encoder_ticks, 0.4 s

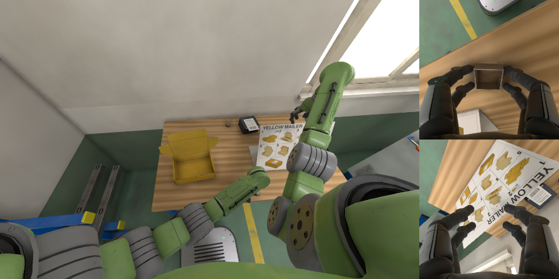R joints 34 18 76 26 56 -147 -14, 517 -512 338, 9 -12 -99, 79 61 0, 52, tips 18 -34 146, 18 35 147, -18 34 146, -18 -35 146. L joints -63 13 34 39 23 -94 -26, 339 -258 18, 14 -7 -99, 47 88 0, 56, tips 19 35 147, 18 -37 147, -18 -36 147, -18 36 147. Torso joints 808. Base. Head -7 53. Camera 107 -12 827, 60 -7 -80, -12 -99 0
2438,2255,2917,2345,2683,381,1887,52,18,-34,146,18,35,147,-18,34,146,-18,-35,146,1332,2199,2435,2493,2309,975,1748,56,19,35,147,18,-37,147,-18,-36,147,-18,36,147,808,0,0,2048,1967,2648

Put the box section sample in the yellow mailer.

2438,2254,2917,2345,2683,380,1887,53,18,-34,146,18,35,147,-18,35,147,-18,-34,147,1331,2193,2446,2497,2313,962,1754,29,19,6,138,18,4,133,-18,4,133,-18,-5,133,808,0,0,2048,1968,2648
